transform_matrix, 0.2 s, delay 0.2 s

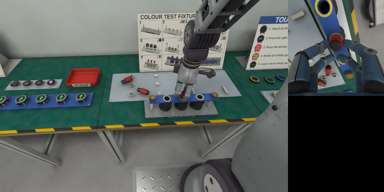R 655 0 121, 0 0 -100, -94 33 -1, 27, tips 19 -21 146, 18 22 146, -18 10 143, -18 -10 143. Base. Head -4 51. Camera 298 185 546, 63 -4 -78, -7 -100 0
matrix: -0.331 -0.944 0.005 0.655 -0.944 0.331 -0.003 0.000 0.001 -0.005 -1.000 0.121; gripper: 0.027; thumb: 0.019 -0.021 0.146; index: 0.018 0.022 0.146; middle: -0.018 0.010 0.143; ring: -0.018 -0.010 0.143
base: 0.000 0.000 0.000
head: -0.066 0.887

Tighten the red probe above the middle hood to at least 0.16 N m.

matrix: -0.921 -0.389 0.001 0.665 -0.389 0.921 -0.004 -0.010 0.001 -0.004 -1.000 0.121; gripper: 0.012; thumb: 0.018 -0.011 0.143; index: 0.018 0.008 0.141; middle: -0.018 0.008 0.142; ring: -0.018 -0.008 0.142
